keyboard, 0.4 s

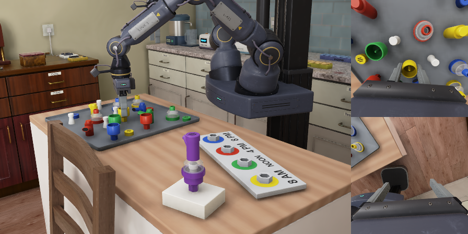R -99 185 1759, 0 100 0, -26 0 97, 110. L -193 379 1285, 0 100 0, -26 0 97, 38. Base. Camera 421, -1 30 95, 100 3 0

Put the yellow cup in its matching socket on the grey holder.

L> d11 r32 s15 x2
